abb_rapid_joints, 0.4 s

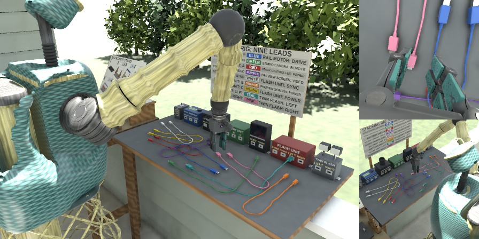R joints 132 31 19 113 -61 -40 -21, 675 -268 67, -1 0 -100, -92 40 1, 40. Torso joints 658. Base. Camera -338 -1051 739, 64 67 -38, 71 -70 -2
MoveAbsJ [132.3,30.5,19.2,113.2,-61.5,-40.1,-20.8], vmax, fine, tool0;
g_MoveTo 40.1;
Set_torso [657.9];
Set_base [0.0,0.0,0.0];

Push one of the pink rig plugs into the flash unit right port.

MoveAbsJ [131.2,30.3,19.2,111.3,-61.1,-39.8,-21.0], vmax, fine, tool0;
Set_base [0.1,0.0,0.0];
